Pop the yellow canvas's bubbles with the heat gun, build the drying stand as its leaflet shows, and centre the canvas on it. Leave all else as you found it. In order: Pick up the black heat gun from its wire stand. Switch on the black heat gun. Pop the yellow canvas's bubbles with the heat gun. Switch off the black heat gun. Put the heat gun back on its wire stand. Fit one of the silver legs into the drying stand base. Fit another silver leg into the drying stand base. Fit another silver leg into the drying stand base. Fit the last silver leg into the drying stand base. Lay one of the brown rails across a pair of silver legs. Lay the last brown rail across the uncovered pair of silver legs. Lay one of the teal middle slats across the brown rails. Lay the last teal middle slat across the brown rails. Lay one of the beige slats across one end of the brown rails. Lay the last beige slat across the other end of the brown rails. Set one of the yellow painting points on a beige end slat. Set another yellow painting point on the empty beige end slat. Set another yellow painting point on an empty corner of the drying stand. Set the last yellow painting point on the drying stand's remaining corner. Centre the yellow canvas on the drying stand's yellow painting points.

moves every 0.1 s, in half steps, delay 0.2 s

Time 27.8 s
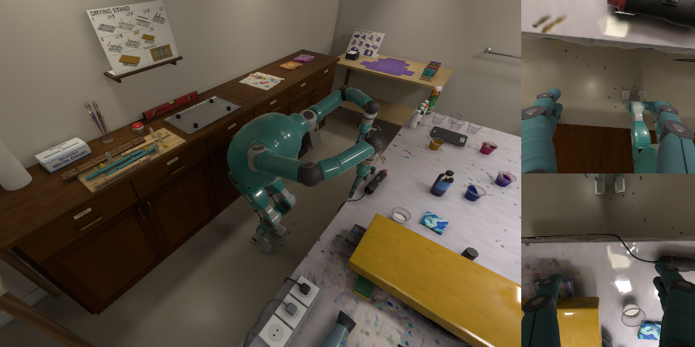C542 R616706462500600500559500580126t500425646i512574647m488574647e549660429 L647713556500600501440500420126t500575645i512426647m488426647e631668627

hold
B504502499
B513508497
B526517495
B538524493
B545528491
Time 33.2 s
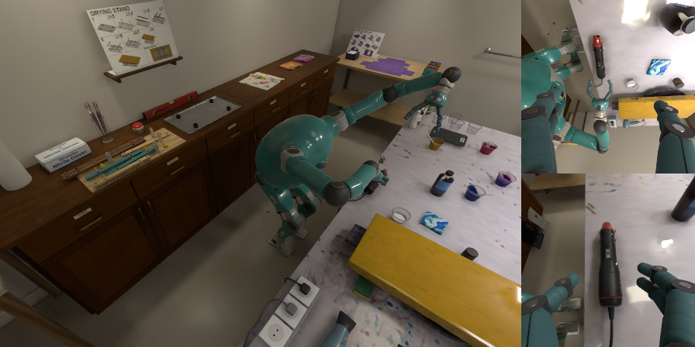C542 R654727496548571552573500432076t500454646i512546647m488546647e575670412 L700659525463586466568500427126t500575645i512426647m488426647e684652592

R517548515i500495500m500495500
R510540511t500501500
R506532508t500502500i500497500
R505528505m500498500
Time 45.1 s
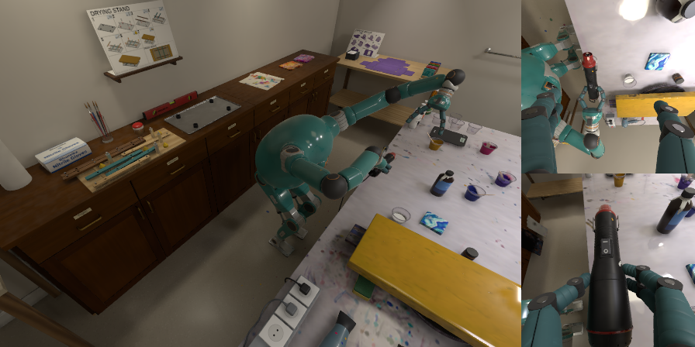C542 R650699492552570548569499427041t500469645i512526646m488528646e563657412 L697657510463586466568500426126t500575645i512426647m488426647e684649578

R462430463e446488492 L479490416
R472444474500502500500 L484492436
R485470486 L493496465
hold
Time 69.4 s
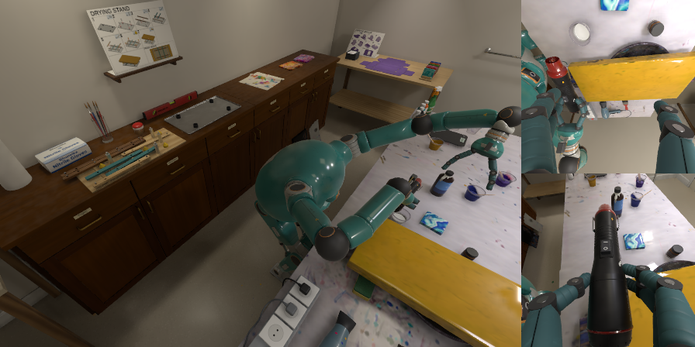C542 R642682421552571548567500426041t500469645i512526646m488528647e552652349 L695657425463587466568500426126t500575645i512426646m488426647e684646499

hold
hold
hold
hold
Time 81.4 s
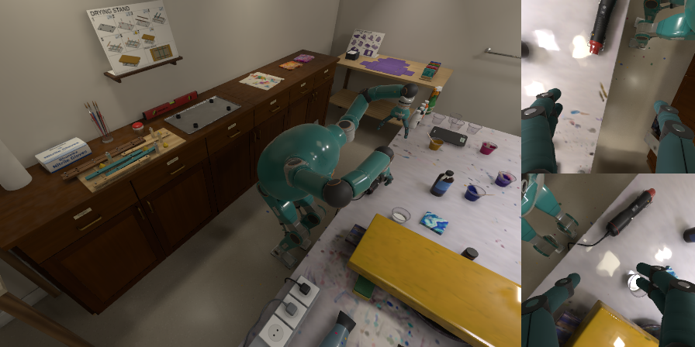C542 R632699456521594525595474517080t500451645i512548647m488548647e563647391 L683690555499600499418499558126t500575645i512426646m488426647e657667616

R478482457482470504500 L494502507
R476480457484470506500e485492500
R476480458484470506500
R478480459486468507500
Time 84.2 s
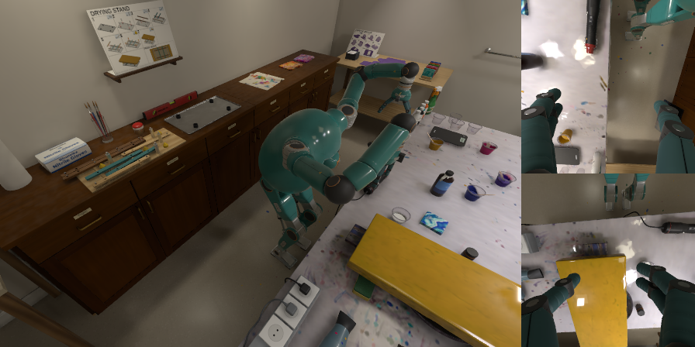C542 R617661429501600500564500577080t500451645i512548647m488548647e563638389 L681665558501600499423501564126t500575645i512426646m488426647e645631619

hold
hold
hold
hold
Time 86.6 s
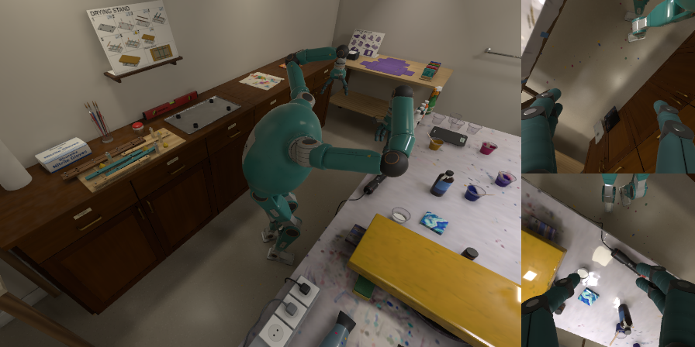C542 R638662489500600500501500600080t500451645i512548647m488548647e623638427 L605665630500600500400500501126t500575645i512426646m488426647e533630654

B480494583
B479495583
B479495583
B480494582
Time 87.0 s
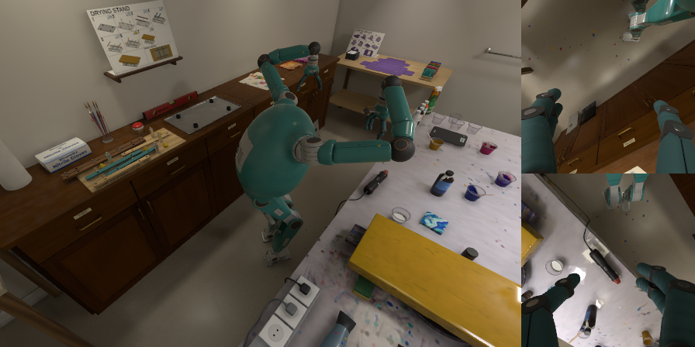C542 R633662516500600500473499596080t500451645i512548647m488548647e636638449 L563665641500600500404500472126t500575645i512426646m488426647e491630646

B481494579
B481495576
B482495574
B483496571
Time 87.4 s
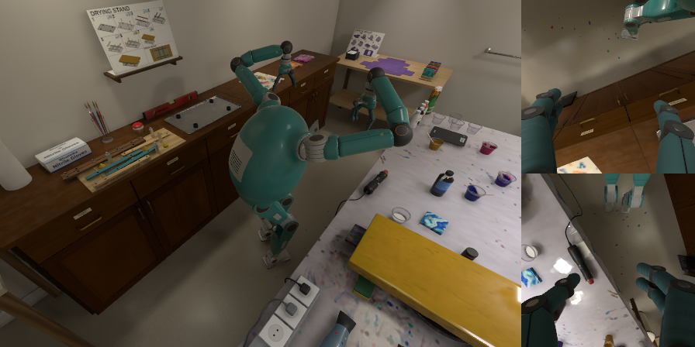C542 R625662535500600500453500588080t500451645i512548647m488548647e642638473 L529665642500600500412500452126t500575645i512426646m488426647e454630629

B483496567
B484496563
B486496559
B487497554
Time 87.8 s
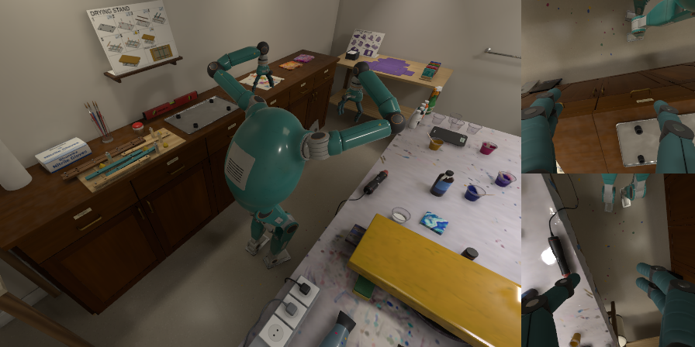C542 R613662551500600500435500576080t500451645i512548647m488548647e643638494 L496665636500600500424500435126t500575645i512426646m488426647e427630607

B488497549
B489497544
B490498538
B492499532
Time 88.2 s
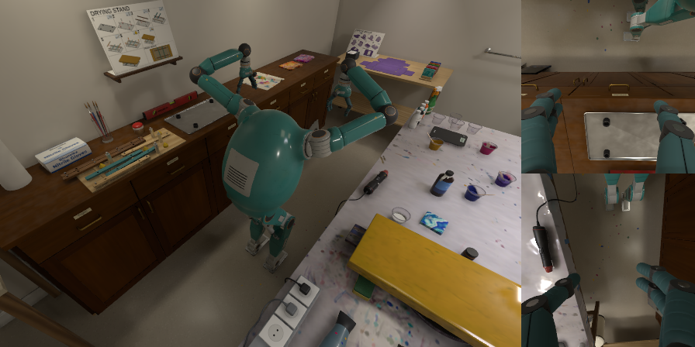C542 R601662563500600500423500563080t500451645i512548647m488548647e641638509 L471665625500600500437500422126t500575645i512426646m488426647e410630588

B494499526
B495499520
B497499513
B498499507
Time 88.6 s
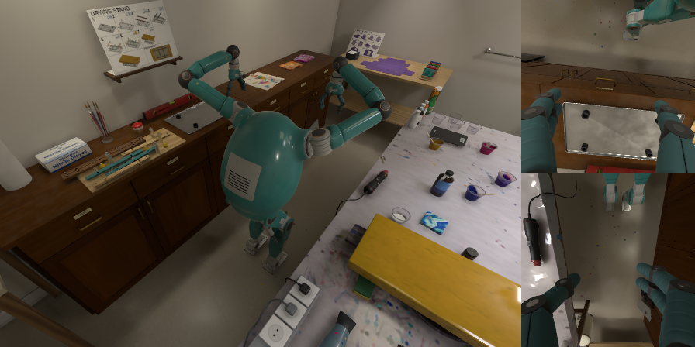C542 R594662567500600500418500557080t500451645i512548647m488548647e639638518 L460665619500600500443500418126t500575645i512426646m488426647e402630577

B499500503
B500502505
B500503512
B500505519
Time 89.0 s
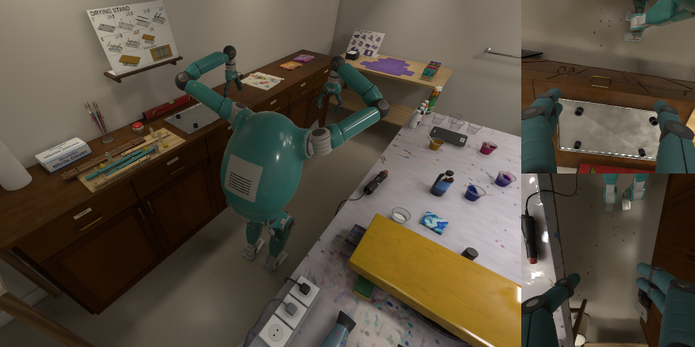C542 R593662569500600501417499555080t500451645i512548647m488548647e638638520 L457665617500600500445500416126t500575645i512426646m488426647e400630574

B499506525
B499508531
B499509537
B498511543
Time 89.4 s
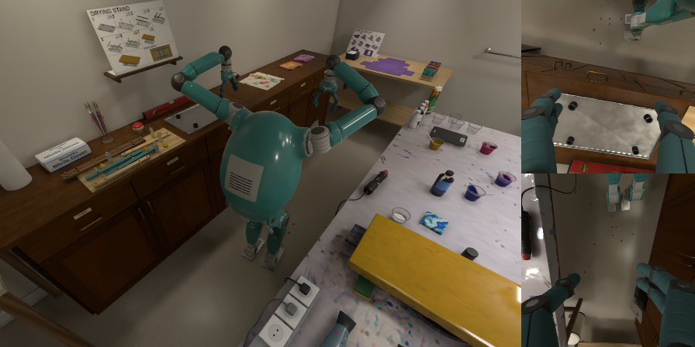C542 R587662575500600500413499550080t500451645i512548647m488548647e634638530 L448665615500600500450500413126t500575645i512426646m488426647e393630567

B498512548
B498513553
B498514558
B498516562
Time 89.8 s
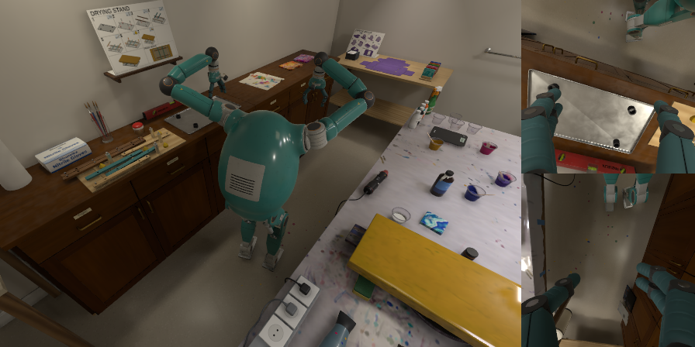C542 R571662587500600500407499538080t500451645i512548647m488548647e624638550 L429665608500600500463500407126t500575645i512426646m488426647e380630552

B497517566
B497517570
B497518574
B497519576
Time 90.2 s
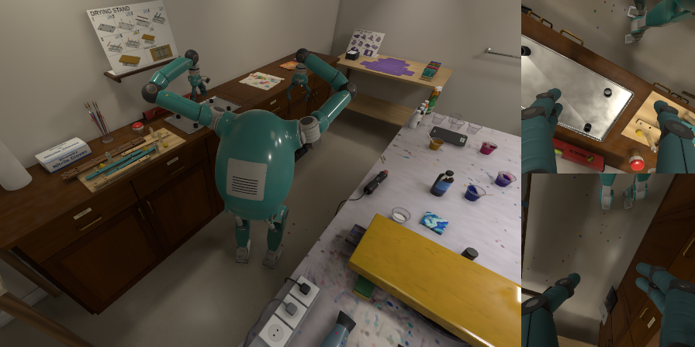C542 R547662600499600500402499519080t500451645i512548647m488548647e605638575 L403665593500600500482500402126t500575645i512426646m488426647e365630528

B497520578
B497520581
B496520583
B496520583
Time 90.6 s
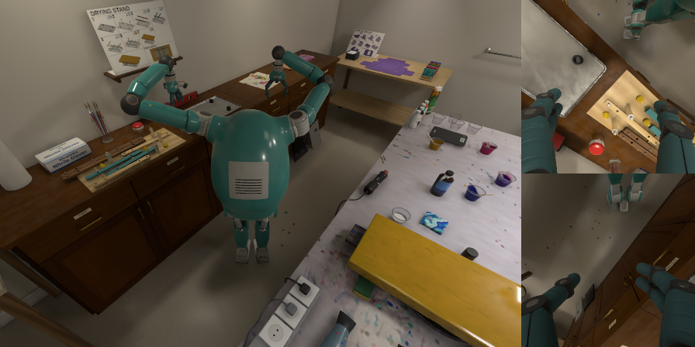C542 R515662609499600500400499495080t500451645i512548647m488548647e576638599 L376665569500600500505500400126t500575645i512426646m488426647e355630496

B496521583
B496521583
B497521584
B497520583
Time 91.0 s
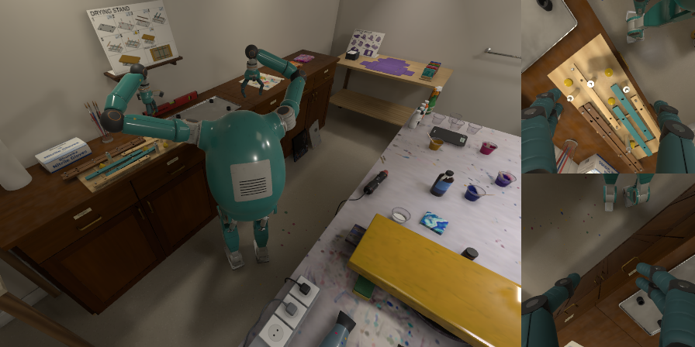C542 R474662610500600500406499467080t500451645i512548647m488548647e540638616 L353665531500600500534500406126t500575645i512426646m488426647e353630460

B497520581
B496520579
B496519576
B497518573
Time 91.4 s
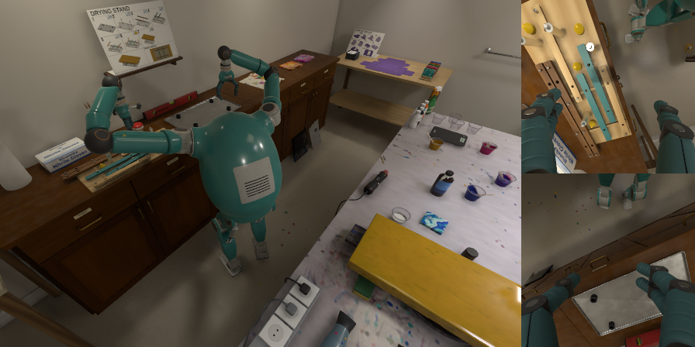C542 R443662603500600500415499447080t500451645i512548647m488548647e502638624 L343665500500600500554500416126t500575645i512426646m488426647e360630426

B498517570
B498517567
B497516563
B497514558
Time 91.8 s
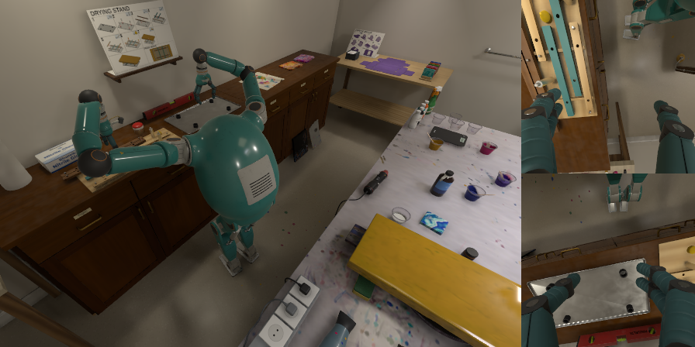C542 R415662589500600500429500429080t500451645i512548647m488548647e469638622 L340665466500600500571500429126t500575645i512426646m488426647e372630398

B498513553
R501500502500500500500 B499512548
B499511543
B499509537
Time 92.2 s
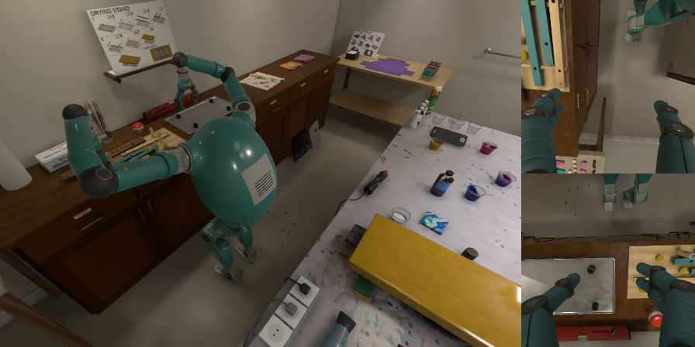C542 R396662573500600500442500418080t500451645i512548647m488548647e444638616 L343665439500600500582500443126t500575645i512426646m488426647e386630379

B499508531
B499506526
B499505519
B500503513
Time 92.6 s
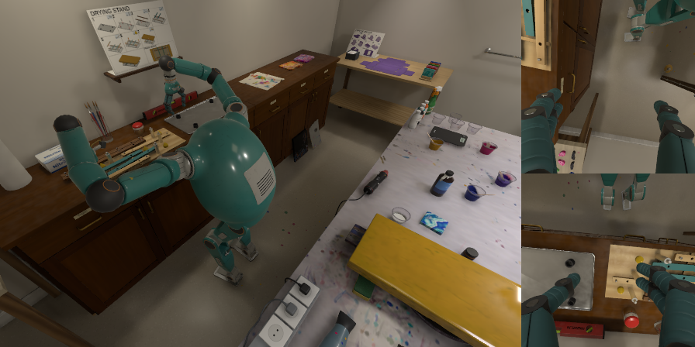C542 R384662561500600500453500412080t500451645i512548647m488548647e429638611 L348665422500600500588500453126t500575645i512426646m488426647e396630369

B500502506
hold
hold
hold
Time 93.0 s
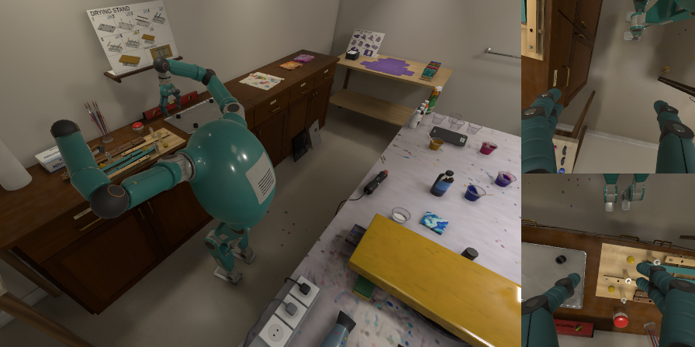C542 R382662559500600500455500411080t500451645i512548647m488548647e426638609 L349665418500600500589500455126t500575645i512426646m488426647e398630367

hold
R496502501t500501500
R474516505t500509500i500491500m500491500e501496498
R446532510t500512500i500489500m500489500e498488493
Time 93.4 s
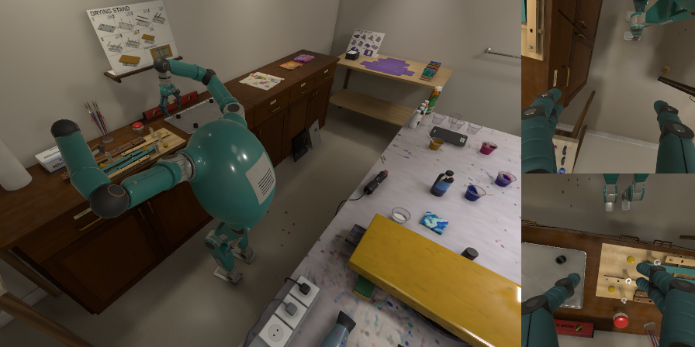C542 R382662559500600500455500411079t500452645i512548647m488548647e426638609 L349665419500600500589500455126t500575645i512426646m488426647e398630367

R425542517i500489500m500488500e490482485
R412550518t500511500i500488500m500488500e480484480
R408552521t500511500i500488500m500488500e469494475
R408548521t500504499i500497499m500497499e460508473
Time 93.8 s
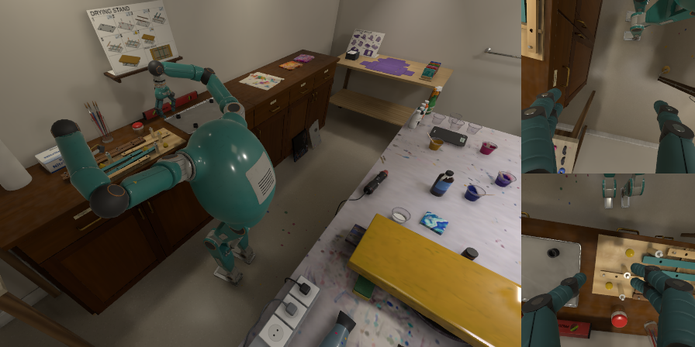C542 R367671562501600500454500411055t500464646i512535647m488535647e423635606 L349665419500600500589500455126t500575645i512426646m488426647e398630367

R409554522t500513497i500490498m500490498e449526468
R410550520t500503499i500497499m500497499e448524463
R424544515t500511497i500490498m500491498
R441536511t500497502i500500501m500500501
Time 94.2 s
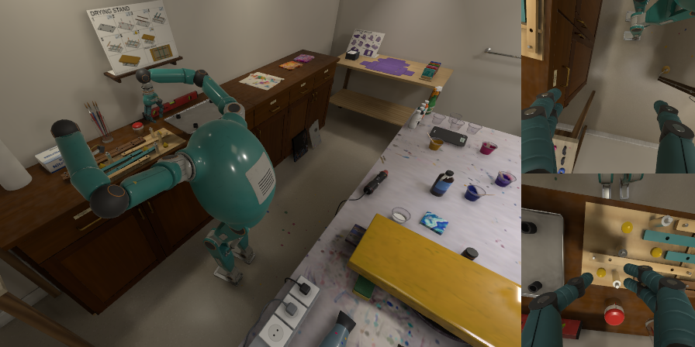C542 R349680566501600500454500411036t500474644i512527646m488527646e412639599 L349665419500600500589500455126t500575645i512426646m488426647e398630367

R467520508t500504500i500497500m500497500
Rt500495502i500503501m500503501
Rm500502501
hold
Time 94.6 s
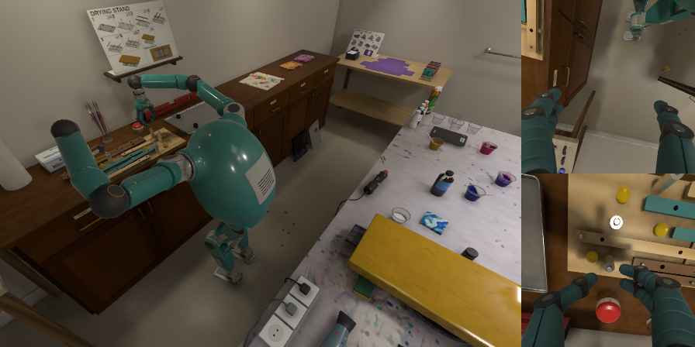C542 R338687568500600500455500411030t500477644i512523646m488524646e407642595 L349665419500600500589500455126t500575645i512426646m488426647e398630367

R500500500500500500500
hold
hold
R500522500
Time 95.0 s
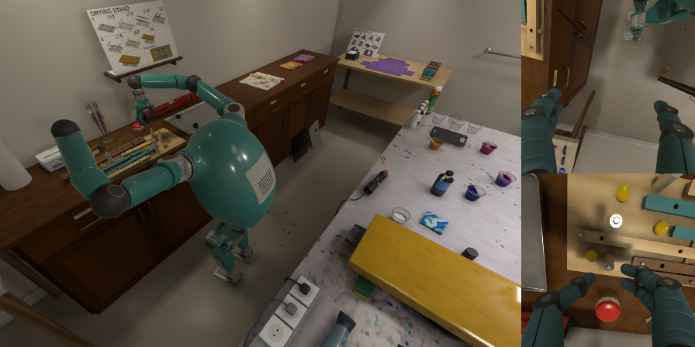C542 R338686568500600500455500411035t500473645i512525646m488526647e408642595 L349665419500600500589500455126t500575645i512426646m488426647e398630367

R500542500
R499548502
R500544500
R500540500
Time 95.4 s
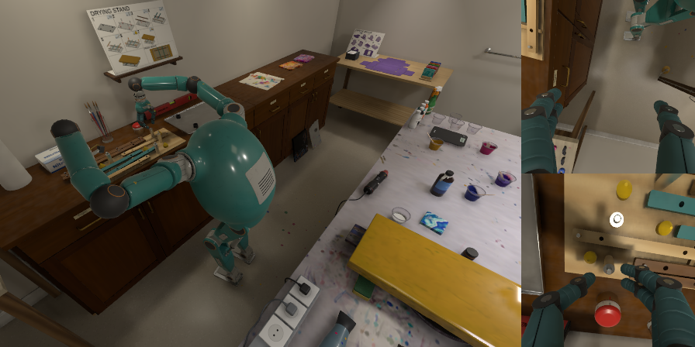C542 R338694569500600500455500411036t500473645i512525646m488526647e407645596 L349665419500600500589500455126t500575645i512426646m488426647e398630367

R500534500
R501520498
R500506500
hold
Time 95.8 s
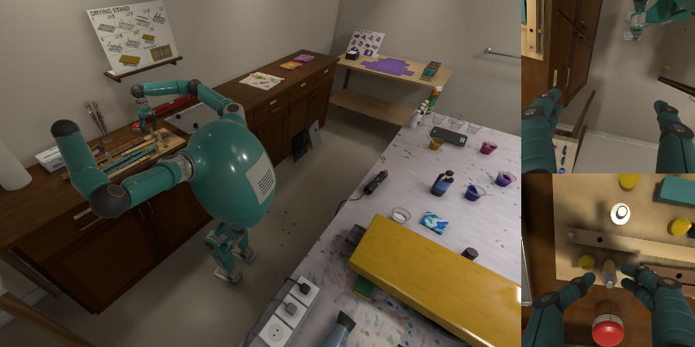C542 R338701569500600500455500411036t500473645i512525646m488526647e407649597 L349665419500600500589500455126t500575645i512426646m488426647e398630367

hold
Rt500504500i500497500m500495500
Rt500512500i500489500m500488500
Rm500488500
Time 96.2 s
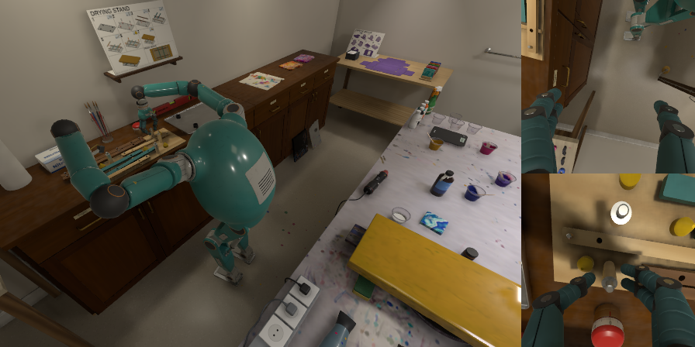C542 R338701569500600500455500411035t500473645i512525646m488526647e407649597 L349665419500600500589500455126t500575645i512426646m488426647e398630367

Rt500510500i500489500m500494500
Rt500505500i500496500m500494500
Rt500501500i500500499m500499500
Rt500508496i500494497m500493497
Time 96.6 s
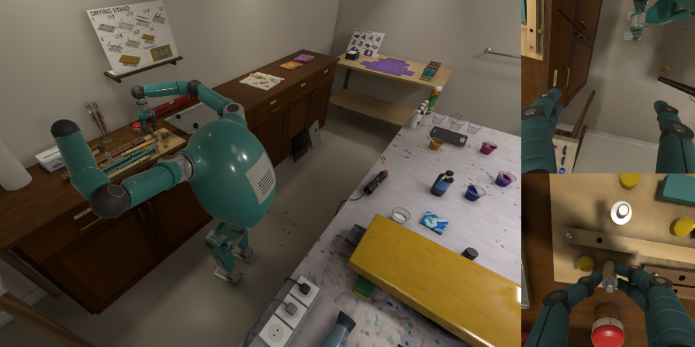C542 R338701569500600500455500411013t500485646i512515647m488515647e408649597 L349665419500600500589500455126t500575645i512426646m488426647e398630367

Rt500515492i500488495m500488494
Rt500512495i500491497m500491497
Ri500490496m500492497
Rt500511495i500489496
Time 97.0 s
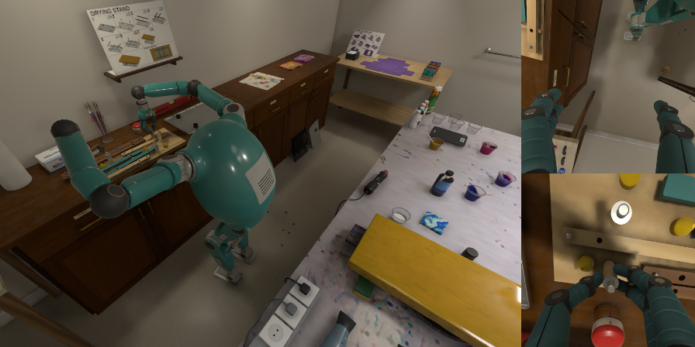C542 R338701569500600500455500411010t500487644i512515646m488512646e407649597 L349665419500600500589500455126t500575645i512426646m488426647e398630367

hold
hold
hold
hold
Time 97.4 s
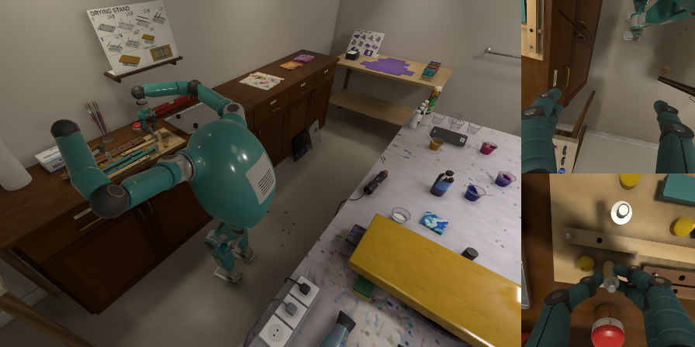C542 R338701569500600500455500411010t500487644i512515646m488512646e407649597 L349665419500600500589500455126t500575645i512426646m488426647e398630367

hold
hold
hold
R500496500
